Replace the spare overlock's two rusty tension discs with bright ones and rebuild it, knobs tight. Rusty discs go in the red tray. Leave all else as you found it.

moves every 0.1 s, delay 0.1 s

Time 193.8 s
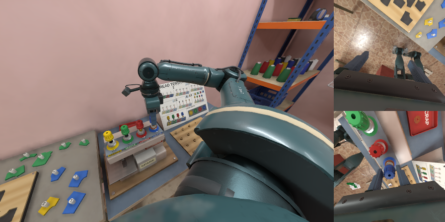C537 R485583340499600499491500600037e558542348 L391562210501600500563500578110e409510137 E449537

R500500500500557499500
R500500500500557500500
R500500500500557500500
R500500500500556500500
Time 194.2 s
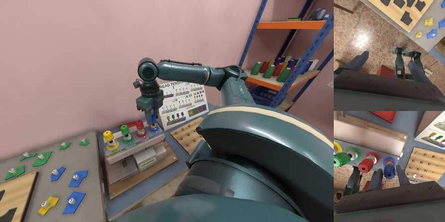C537 R485583340499600499568501574037e558541348 L391562210501600500563500578110e409510137 E449537

R500500500500556500500
R500500500500556500500
R500500500500557500500
R500500500500557500500e500497499
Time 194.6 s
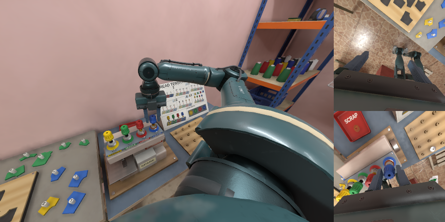C537 R485583340499600500600501501037e558541348 L391562210501600500563500578110e409510137 E449537

R500500500500557500500
R500499500500557500500
R500500500500557500500
R500500500500553500500
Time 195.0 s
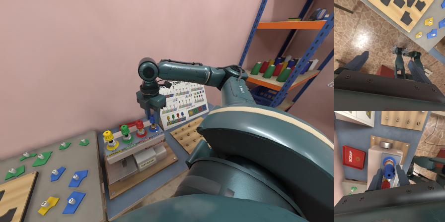C537 R485583340499600500568501427037e558540348 L391561210501600500563500578110e409510137 E449537

R500500500500533500500
R500500500500513500500
hold
hold
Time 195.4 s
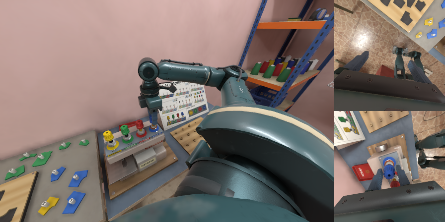C537 R485583340499600500543500410037e558540348 L391561210501600500563500578110e409510137 E449537

R500500500500499500463
hold
hold
hold
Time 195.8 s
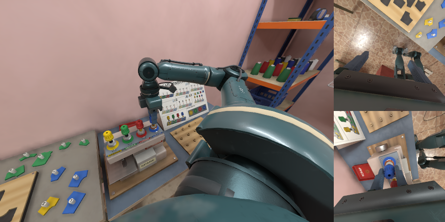C537 R485583340499600500544501410029e558541348 L391561210501600500563500578110e409510137 E449537

R500500500500496500500
R500500500500477500500
R500500500500457500500e500496499
R500500500500446500500
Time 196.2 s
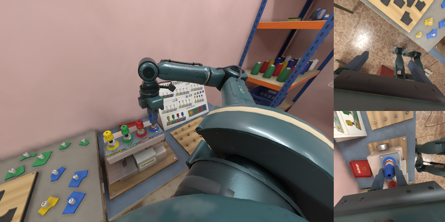C537 R485583340499600500563501422028e558541348 L391561210501600500563500578110e409510137 E449537

R500500500500444500500
R500500500500443500500
R500500500500444500500
R500500500500444500500
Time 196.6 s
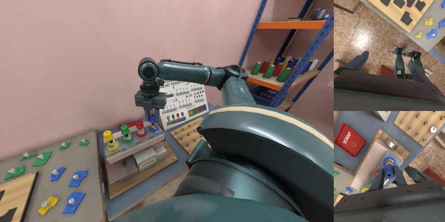C537 R485582340499600500600501502028e558540348 L391561210501600500563500578110e409510137 E449537

R500500500500443500500
R500500500500443500500
R500500500500443500500e499499500
R500500500500443500500
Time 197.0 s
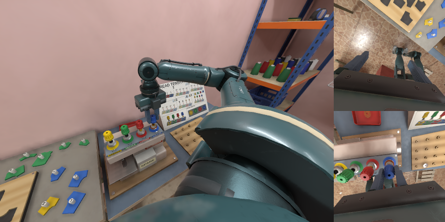C537 R485582340499600500574501568028e558541348 L391562210501600500563500578110e409510137 E449537

R500500499500443500500
R500500499500443500500
R500500499499443500500
R500500499499444500500e501499499
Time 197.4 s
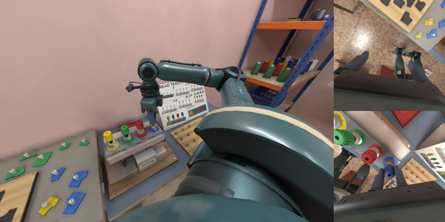C537 R485583340500600500490500599028e557542349 L391562210501600500563500578110e409510137 E449537

R500500499499444500500
R500500499499443500500
R500500499499443500500
R500500499499443500500
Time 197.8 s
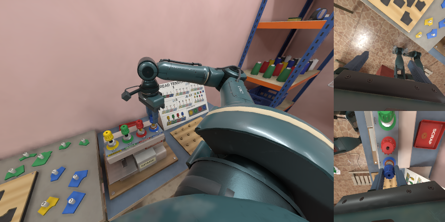C537 R485582340500600500420500560028e557541349 L391561210501600500563500578110e409510137 E449537

R500500499499443500500e501497499
R500500499499443500500
R500500499500443500500
R500500499500444500500
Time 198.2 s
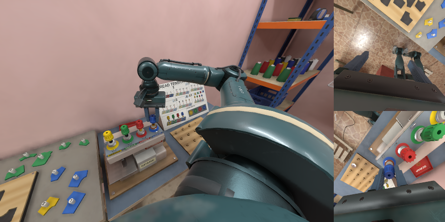C537 R485582340500600500400500493028e557541349 L391561210500600500563500578110e409510137 E449537

R500500499499443500500
R500500499499443500500
R500500499499443500500
R500500499500444500500
